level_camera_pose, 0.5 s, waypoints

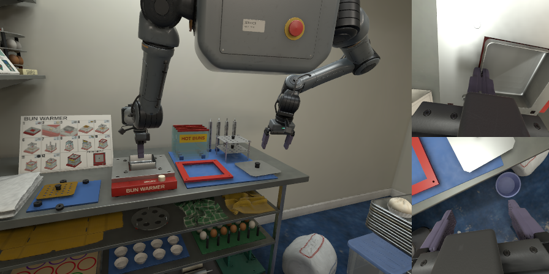R 321 265 951, -4 94 34, 99 1 11, 94. L -314 385 1076, 2 100 -5, 35 -5 -93, 2. Base. Camera 482, 1 25 97, 100 -5 0
R580566488496594534599501511094 L421596519502600495535495407002 B500500500

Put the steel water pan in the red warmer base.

R580566488497594533599500511094 L421599519502600495535494407000
